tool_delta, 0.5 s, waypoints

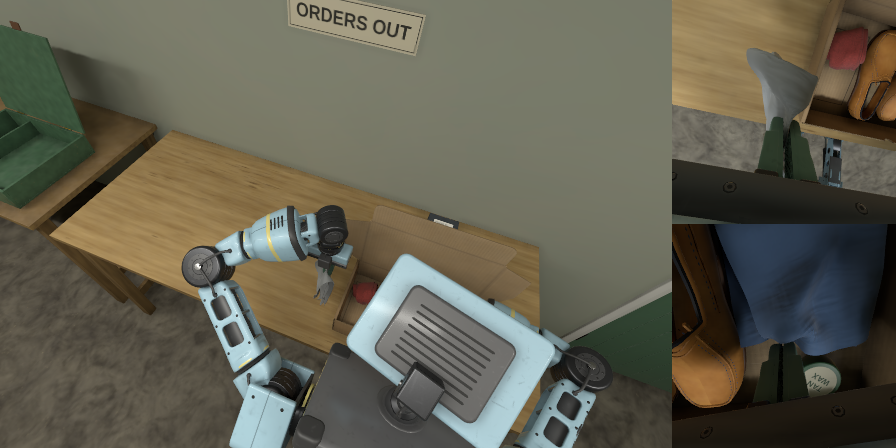R 374 1030 348, 4 100 -1, 98 -4 -20, 2. L 28 810 455, 0 100 0, 94 0 -35, 4. Base. Camera 1071, 5 79 61, 100 -6 0

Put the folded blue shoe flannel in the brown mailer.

R516501481500500505498 L500500500500500500499 B500500500
